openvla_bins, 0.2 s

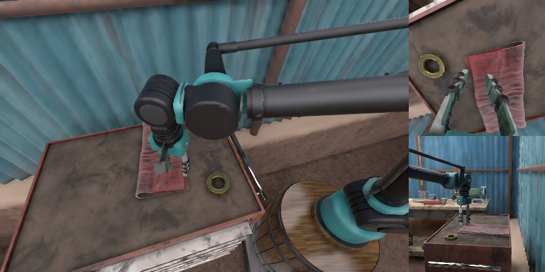R -83 95 521, 0 63 78, -95 -23 19, 42. Camera 537, 0 -63 -78

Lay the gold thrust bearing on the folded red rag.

130 147 124 129 138 140 93
